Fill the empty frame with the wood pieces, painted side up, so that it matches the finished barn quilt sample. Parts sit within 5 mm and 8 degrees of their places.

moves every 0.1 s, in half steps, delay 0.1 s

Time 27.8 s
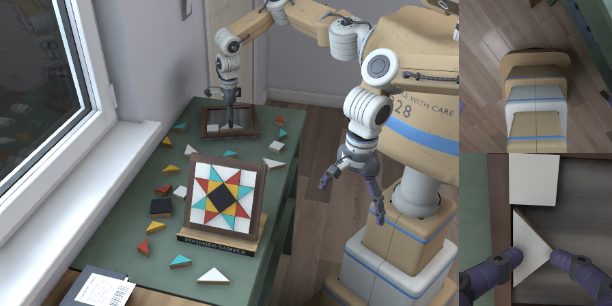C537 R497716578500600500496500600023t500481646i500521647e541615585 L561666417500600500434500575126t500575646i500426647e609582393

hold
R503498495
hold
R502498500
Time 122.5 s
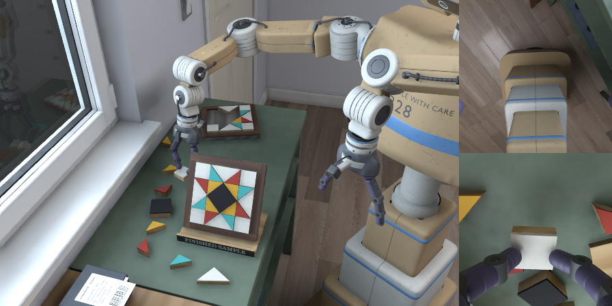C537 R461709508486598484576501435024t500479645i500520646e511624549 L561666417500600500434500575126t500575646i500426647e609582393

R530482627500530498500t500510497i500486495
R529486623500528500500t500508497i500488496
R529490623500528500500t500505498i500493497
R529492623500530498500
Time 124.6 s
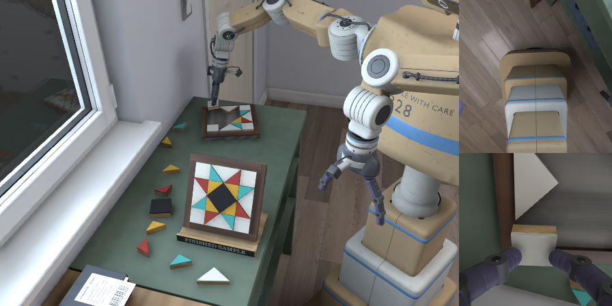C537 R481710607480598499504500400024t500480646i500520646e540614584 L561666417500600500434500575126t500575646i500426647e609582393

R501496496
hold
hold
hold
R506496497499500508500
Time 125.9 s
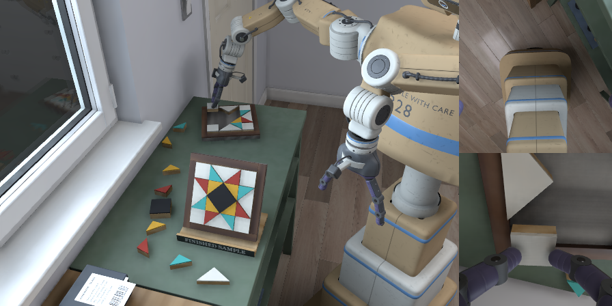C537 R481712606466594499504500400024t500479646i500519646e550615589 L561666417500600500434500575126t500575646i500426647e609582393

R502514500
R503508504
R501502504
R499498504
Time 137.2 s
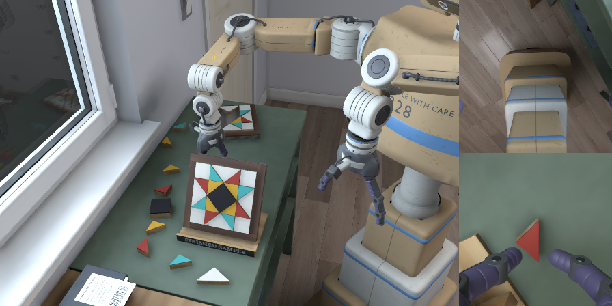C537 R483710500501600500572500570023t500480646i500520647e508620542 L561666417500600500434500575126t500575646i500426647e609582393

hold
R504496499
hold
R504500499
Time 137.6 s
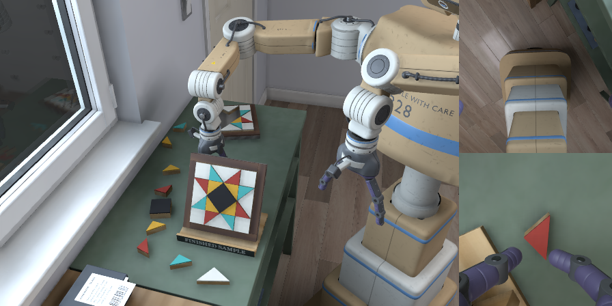C537 R483712497500600500569500572023t500480646i500520647e507621540 L561666417500600500434500575126t500575646i500426647e609582393

R502512502
R502524502
R502532502
R504532501 L504498499
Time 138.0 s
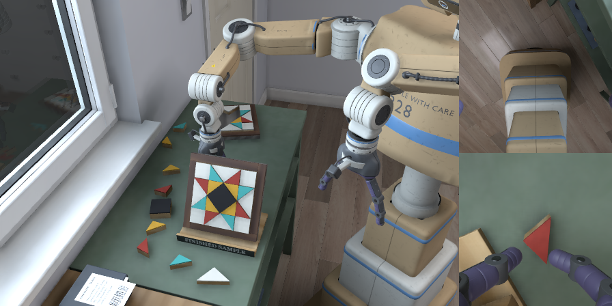C537 R483715497500600500569500572023t500480646i500520647e507623539 L561666417500600500434500575126t500575646i500426647e609582393

R504522501
R502510500
hold
R504498499
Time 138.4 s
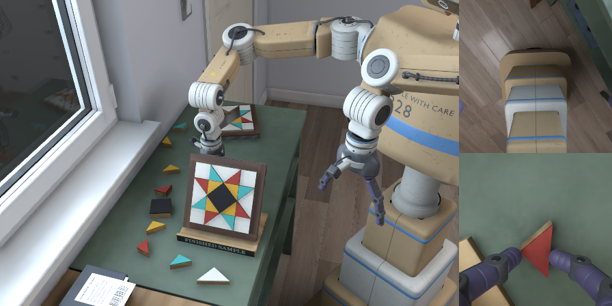C537 R483721498500600500569500572023t500480646i500520647e507625538 L561666417500600500434500575126t500575646i500426647e609582393

hold
hold
Rt500505500i500495500
hold
Rt500505500i500495500
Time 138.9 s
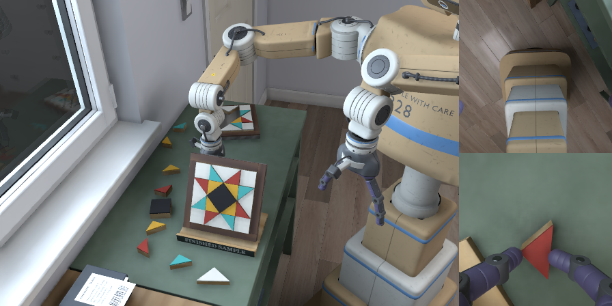C537 R483721498500600500569500572020t500482646i500518647e507625538 L561666417500600500434500575126t500575646i500426647e609582393

Rt500503499i500495498
Rt500507497i500489496
Rt500508497i500488495
Ri500488496
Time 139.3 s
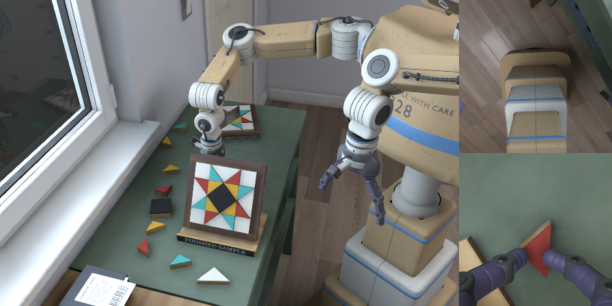C537 R483721498500600500569500572012t500486645i500515646e507625538 L561666417500600500434500575126t500575646i500426647e609582393

Rt500508497i500487495
Rt500509497i500486495
Rt500510496i500485494
Ri500483493
R502496502t500511495i500482492
R502490502500502502500
R504470501500504502500
R506448509500510500500
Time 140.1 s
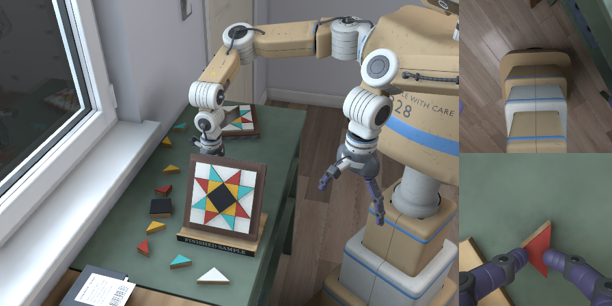C537 R483718498499600500570501571012t500486646i500514646e507624539 L561666417500600500434500575126t500575646i500426647e609582393

R506438540500530498500
R507436572500550500500e520468566
R512454599500560500500e531472580
R513470621500566498500
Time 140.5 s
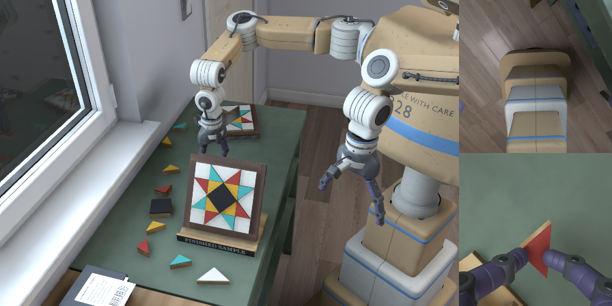C537 R483707509499600499586501551012t500486646i500514646e510619548 L561666417500600500434500575126t500575646i500426647e609582393

R514482629502568498500
R514490627502566500500
R512494628502564500500
R512496628500564500500
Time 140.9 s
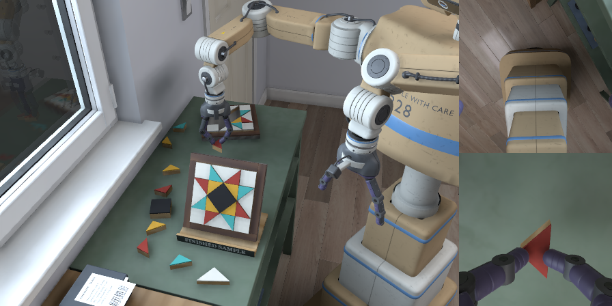C537 R486705537500600500600500503012t500486646i500514646e522618568 L561666417500600500434500575126t500575646i500426647e609582393

R512500630500566500500
R514506625502564500500
R513510621502562500500
R509512608502554500500
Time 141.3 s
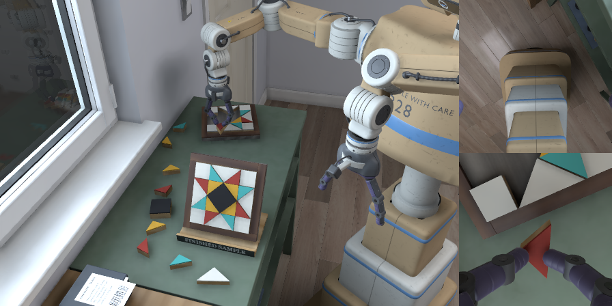C537 R488706564500600499589500455012t500486646i500514646e534618580 L561666417500600500434500575126t500575646i500426647e609582393

R509512584502540500500
R507510556502526502500
R504504526502512502500
R503498508500504502500
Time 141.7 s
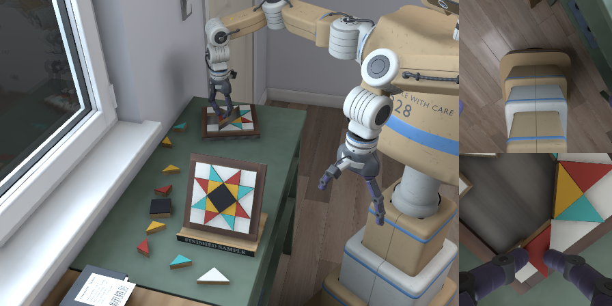C537 R489709581500600500574500433012t500486646i500514646e538617582 L561666417500600500434500575126t500575646i500426647e609582393

hold
hold
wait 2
R504498497
hold
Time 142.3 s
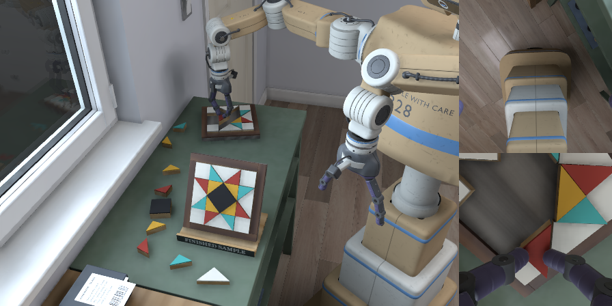C537 R489709581500600500574500432012t500486646i500514646e538617583 L561666417500600500434500575126t500575646i500426647e609582393

hold
R504498497
R504500497
R504504497
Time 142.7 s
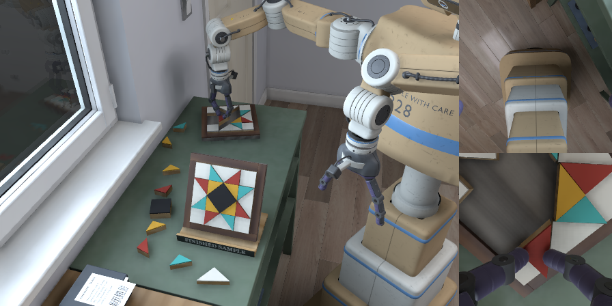C537 R489709581500600500574500432012t500486646i500514646e538618583 L561666417500600500434500575126t500575646i500426647e609582393

R504510497
R504514497
R504514497
R502514498
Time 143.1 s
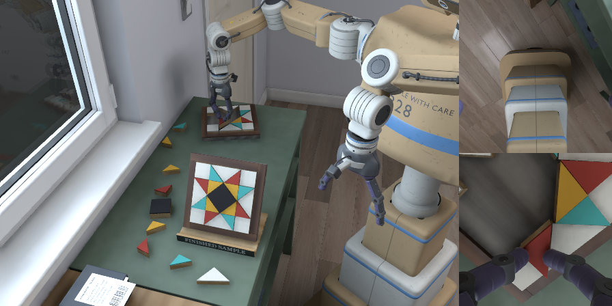C537 R489713580500600500574500432012t500486646i500514646e537618582 L561666417500600500434500575126t500575646i500426647e609582393

R501510494
R500508490
R501506492
R501504494
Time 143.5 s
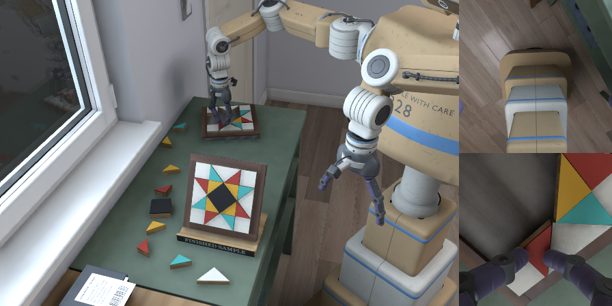C537 R488716579500600500574500432012t500486646i500514646e536618581 L561666417500600500434500575126t500575646i500426647e609582393

hold
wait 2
Ri500484493
Rt500504498i500492497
Rt500497500i500502500
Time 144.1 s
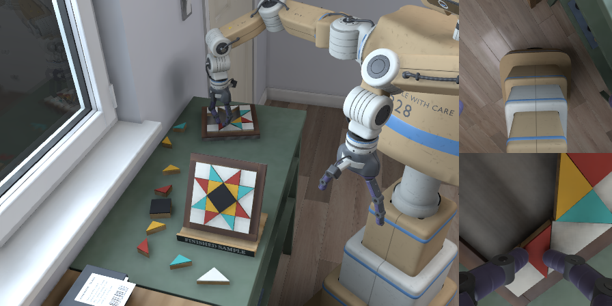C537 R488716578500600500574500432012t500486646i500514646e535618581 L561666417500600500434500575126t500575646i500426647e609582393

Rt500494501i500506501
Rt500493501i500507501
Rt500496501i500505501
Ri500502500
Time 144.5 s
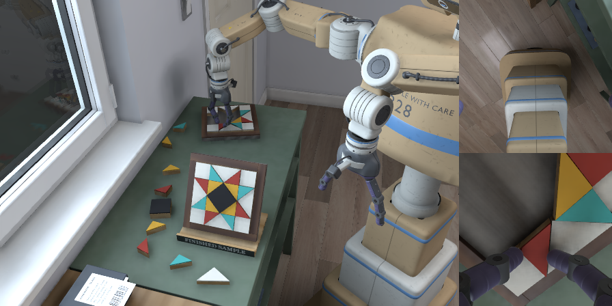C537 R488716578500600500574500432024t500479646i500520647e535618581 L561666417500600500434500575126t500575646i500426647e609582393

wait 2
R504496499
R504484499500502500500
R501464496
R490454475498506502500
R473456442497512505500
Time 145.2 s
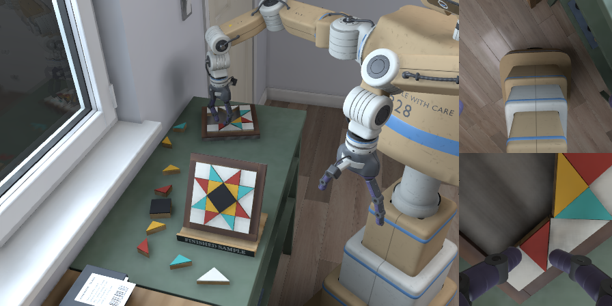C537 R488713578500600500573500432024t500479647i500520647e536618582 L561666417500600500434500575126t500575646i500426647e609582393

R458464411495516505500
R450476399495516505500
R447486393495516505500
R447492395495516505500
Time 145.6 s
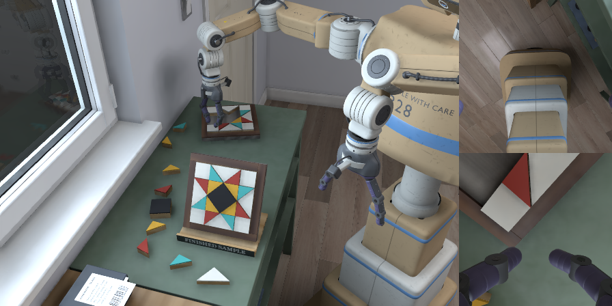C537 R479706561496600497566500424024t500479647i500520647e530618577 L561666417500600500434500575126t500575646i500426647e609582393

R447494393495514507500
R449498395495514507500
R449500393495516507500
R449502393495516507500
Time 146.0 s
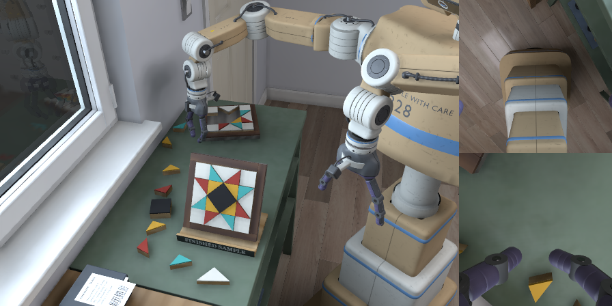C537 R467706538491599494557500418024t500479647i500520647e519619564 L561666417500600500434500575126t500575646i500426647e609582393

R449504395495514509500
R449508395497514509500
R450512399497514507500
R453514406497514507500
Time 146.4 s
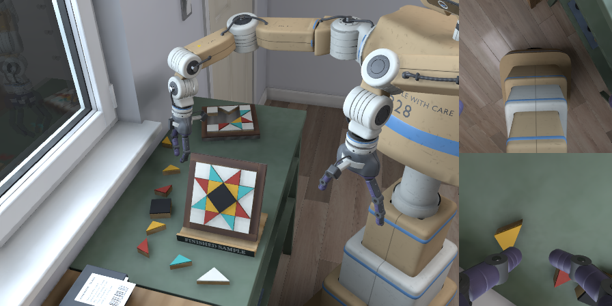C537 R455708515486599492547500412024t500479646i500520647e509621546 L561666417500600500434500575126t500575646i500426647e609582393

R461514421497512509500
R477512447499508506500
R487506470499504504500
hold
